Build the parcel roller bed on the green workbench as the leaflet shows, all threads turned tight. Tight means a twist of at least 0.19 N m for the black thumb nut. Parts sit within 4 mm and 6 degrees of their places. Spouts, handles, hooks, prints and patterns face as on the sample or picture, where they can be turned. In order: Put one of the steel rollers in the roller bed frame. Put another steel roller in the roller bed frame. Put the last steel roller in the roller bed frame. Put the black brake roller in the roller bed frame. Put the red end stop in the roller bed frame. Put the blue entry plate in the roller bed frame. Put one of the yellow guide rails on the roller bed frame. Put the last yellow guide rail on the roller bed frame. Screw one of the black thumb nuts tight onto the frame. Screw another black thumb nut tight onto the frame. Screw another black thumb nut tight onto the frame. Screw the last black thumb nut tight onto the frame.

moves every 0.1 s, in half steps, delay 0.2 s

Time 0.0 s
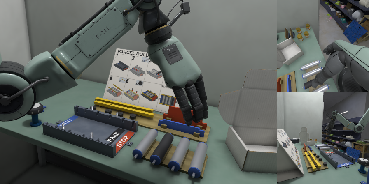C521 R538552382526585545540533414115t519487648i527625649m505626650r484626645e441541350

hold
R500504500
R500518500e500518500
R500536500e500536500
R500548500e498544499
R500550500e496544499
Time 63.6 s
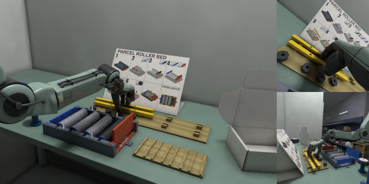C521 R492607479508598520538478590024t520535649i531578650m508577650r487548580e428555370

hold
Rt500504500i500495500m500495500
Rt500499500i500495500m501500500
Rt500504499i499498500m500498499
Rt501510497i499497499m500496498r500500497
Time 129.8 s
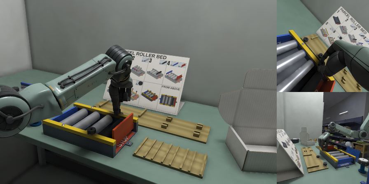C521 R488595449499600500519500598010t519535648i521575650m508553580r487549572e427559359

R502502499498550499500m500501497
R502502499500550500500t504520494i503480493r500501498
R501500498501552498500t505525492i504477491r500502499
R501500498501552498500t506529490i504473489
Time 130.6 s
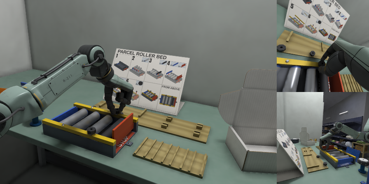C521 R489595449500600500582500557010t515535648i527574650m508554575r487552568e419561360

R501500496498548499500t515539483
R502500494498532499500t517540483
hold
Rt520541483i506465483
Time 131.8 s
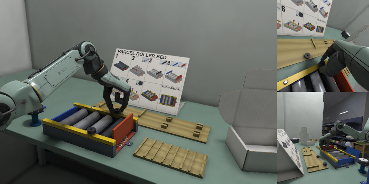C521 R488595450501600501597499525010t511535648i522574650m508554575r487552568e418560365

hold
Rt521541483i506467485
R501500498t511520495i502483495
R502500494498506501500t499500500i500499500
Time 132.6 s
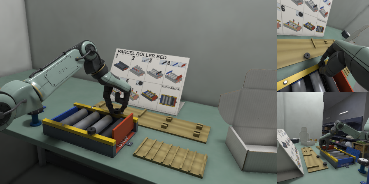C521 R489595449500600500597500525013t510532648i522576650m508554575r487552568e418559365

R499488498t502495499i499504499m500500501r500499501
R499466504t504493500i498509500m500499507r500498505
R502462521500496500500t506495501i498509500m500498509r500499506
R504476541500488500500t505499501i499504500m500498509r500499506
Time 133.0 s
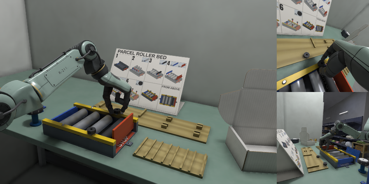C521 R489593449500600500597500524018t512529647i521580649m508554576r487551568e419559366

R506496554500478500500t504501501m500500507r500499506
R506514556500470500500m500500503r500498505
R506528550500468500500m499501503r500499504
R505534545502468501500
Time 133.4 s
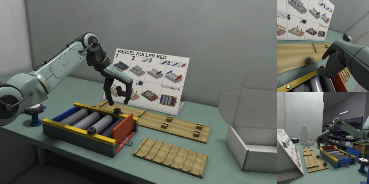C521 R489589458500600500594500535023t519527649i520586649m508552587r487549577e422556372

R504538535502474501500
R504538522502484501500m500500501
R501530509
R499514502
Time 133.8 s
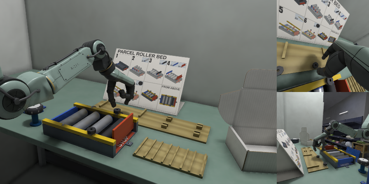C521 R490597467500600499584501554023t519527649i520586649m508552589r487549580e424554374

hold
hold
R500504500
R501520498500496500500
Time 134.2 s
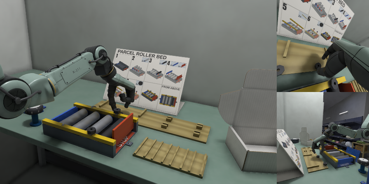C521 R490600467500600500583500555023t519527649i520586649m508552589r487549580e424554374

R499536496500494500500
R499538496
R500530500
R500518500
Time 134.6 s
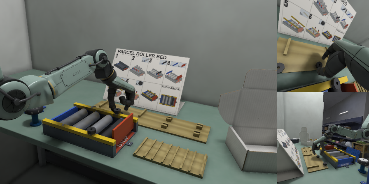C521 R490605467499600500582501557023t519527649i520586649m508552589r487549580e424555373

hold
hold
hold
Rt500504500i500498501
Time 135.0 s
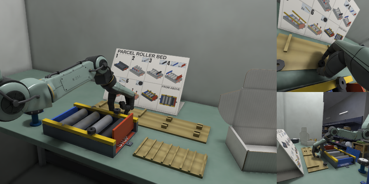C521 R490608467500600500582500557023t519527649i520586649m508552589r487549580e424555372

Rt500505500i500497501
Rt500505500i500496500
Rt500504500i500493500
Rt500504500i501494500
Rt500504500i501494500
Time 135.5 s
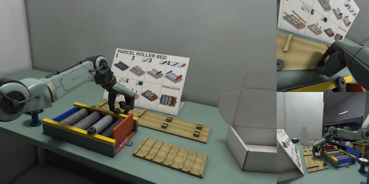C521 R490608467500600500582500557016t519532649i520583650m508552589r487549580e424555372

Rt500504500i501493500
Rt500503499i500494499m500500499
Rt501508497i501491497m500500497r500500497
Rt502513496i502488496m500500496r500500496
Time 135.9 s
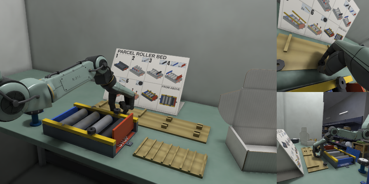C521 R490608467500600500582500557011t519534649i521578651m508552589r487549580e424555372

R498488499m500500496
R496466499t501513497i502488497m500500496r500500497
R490452499501492498500t501513497m500500496r500500497
R482452499500482500500m500500496r500500497
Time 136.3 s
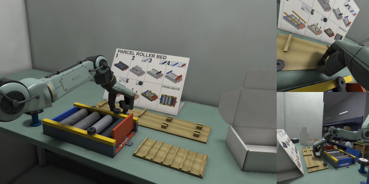C521 R490606467500600500582500557010t520535648i521577650m508552585r487549576e423555372

R472458496500472500500m500500496r500501497
R466466494500468500500m500500496r500501497
R462474493499466502500
R461478492499466502500m500501497r500501497
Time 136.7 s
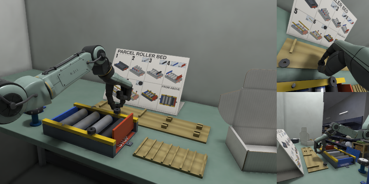C521 R485596466501600500572499569010t519535648i521577650m508553580r487549572e422557369

R459482492499466502500
R458484493500466500500
R456486493500466500500m500501499r499501499
R456486493499466502500
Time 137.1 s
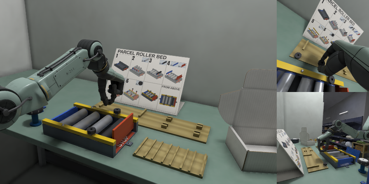C521 R476592464501600500552500586010t519535648i521577650m508553576r487550568e420559366

R455486490499466502500
R455492490499466502500
R461502492499474502500
R472514496499488502500
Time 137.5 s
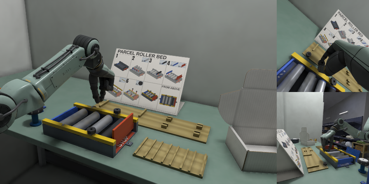C521 R466589462501600500528500596011t519535648i521577650m508554575r486551568e419560363

R484518499499496502500
hold
hold
hold
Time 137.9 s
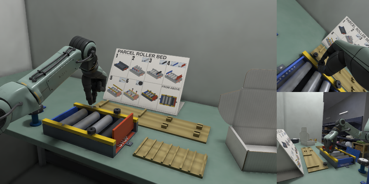C521 R461591461500600500518500598011t519535648i521577650m508554575r486551568e417561361

R501508498
R501516498
R502514499t502512497
R502508499
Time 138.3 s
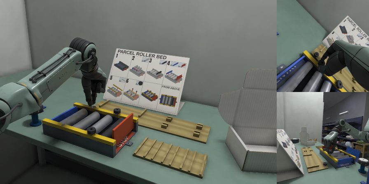C521 R461593461500600500519500598011t519535648i521577650m508554575r486551568e417561361

R500506500
R500506500500502500500
R500502500500516500500
R500502500500528500500
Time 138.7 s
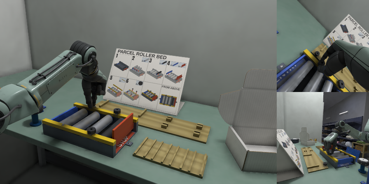C521 R461594461500600500519500598011t520535648i521577650m508554575r486551568e417561361

R500502500500534500500
R500502500500534500500
R500502500500534500500
R500502500500534500500
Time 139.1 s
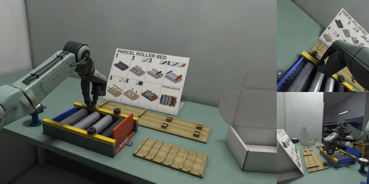C521 R461594461499600500541500591011t520535648i521577650m508554575r486551568e414562359

R500502500499534498500
R500502500499534498500
R500502500500534500500
R500502500500534500500
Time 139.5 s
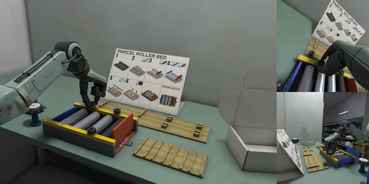C521 R461594461500600500564500577011t520535648i521577650m508554575r486551568e411562360

R500502500498534499500
R500502500498532499500
R500502500500520500500
hold
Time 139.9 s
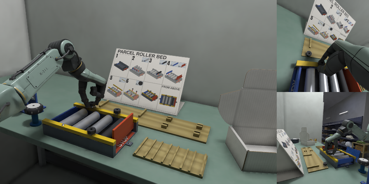C521 R461594461500600500581500558011t520535648i521577650m508554575r486551568e410562362

hold
Rt502509498i501491497
Rt500503499i500497499
Rt500499500i500501500
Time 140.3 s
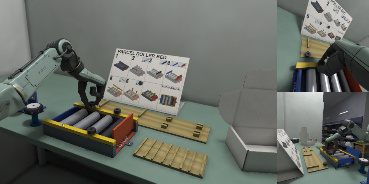C521 R461594461500600500583500556011t520535648i521577650m508554575r486551568e410562363

R499502496
R496498480500492500500t500499500i500501500
R490496464500484500500
R486496458500482500500t500497500i500500499
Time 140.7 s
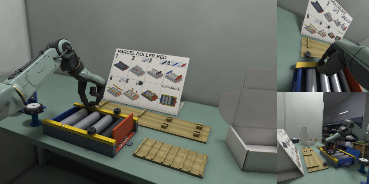C521 R461594459500600500581500558015t520534648i521581651m508554575r486551568e409562361

R482498463499482502500t500493500i500500499m500499504r500499503
R475498478499482502500t500494500m500498508r501498507
R469498491500480500500i500498499m500498509r501497508
R470498501500480500500m500500508r500499507
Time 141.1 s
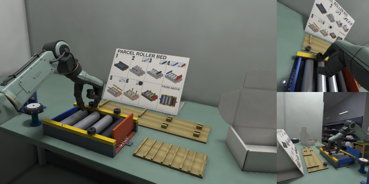C521 R458594452500600500573500568022t520528648i519587650m508553580r486550571e407565353

R471498514500480500500i501497499m500500506r500499505
R477500528500480500500m500500503r500500503
R489502534499480502500m500500502
R505502531501480502500i499505501r500500501
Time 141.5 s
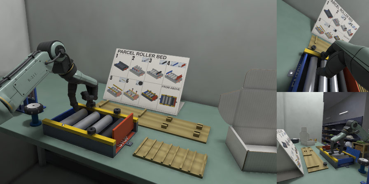C521 R452594453501600500563500577020t520527648i520580649m508552588r487548579e406565352

R519500527502480501500i499506501
R530498520500482500500i498507501
R538498512500482500500i498507501
R542498498500482500500i497507501
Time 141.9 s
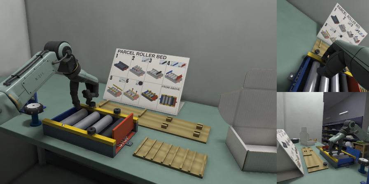C521 R454594459500600499551501586021t520527648i521582649m508552589r487548580e410564356

R541498483502484501500i498503501
R531500474502484501500
R518500470500482500500i500498500
R505498470500482500500i500496499
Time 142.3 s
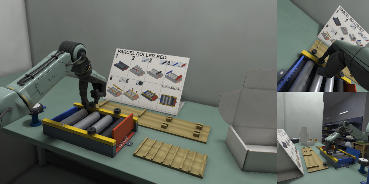C521 R462594456500600500539500592025t520527648i519590651m508552589r487548580e413563356

R494498471500482500500i501495499
R484500476500482500500i501493499
R474500484500482500500i501492499
R468500496500480500500i501494499
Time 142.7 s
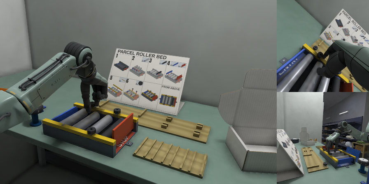C521 R463594450500600500527500596024t520527648i519589650m508552589r487548580e413564353

R464500510499478502500i501495500
R474500523500480500500i500501501
R489500530500482500500i499503501
R503500530499482502500i499504501
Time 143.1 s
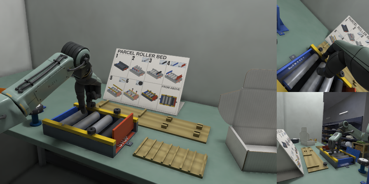C521 R456594451501600500512500599020t520527648i521580649m508552589r487548580e413564352

R514500529499482502500i499506501
R525500527500482500500i498507501
R538500520501484498500i498509501
R546500508501484498500i497508500
